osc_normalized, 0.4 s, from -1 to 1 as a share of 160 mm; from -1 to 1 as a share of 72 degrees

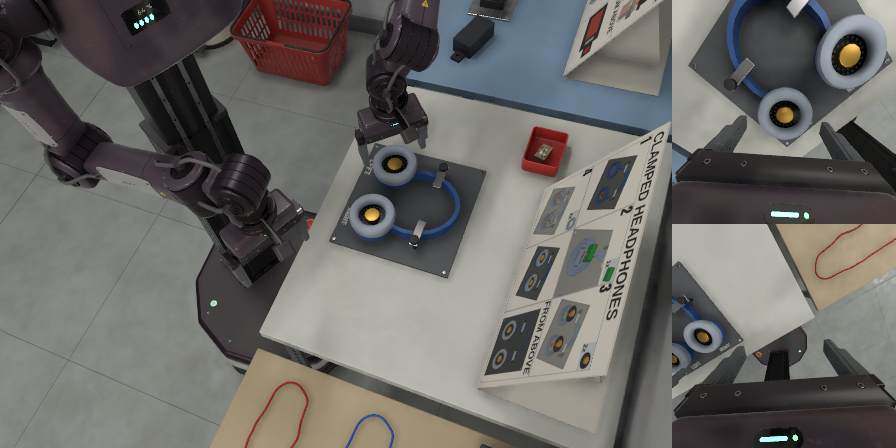R 368 -80 179, 0 0 -100, 0 -100 0, 110. L 292 247 75, 0 0 -100, -40 -92 0, 104. Base. Camera 877 -220 1070, -46 24 -85, 64 75 -14

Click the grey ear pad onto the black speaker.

[-0.002, 0.001, 0.001, 0.000, 0.000, 0.000, -1.00, -0.221, 0.156, 0.370, 0.000, 0.000, 0.000, -0.88, 0.000, 0.000, 0.000]
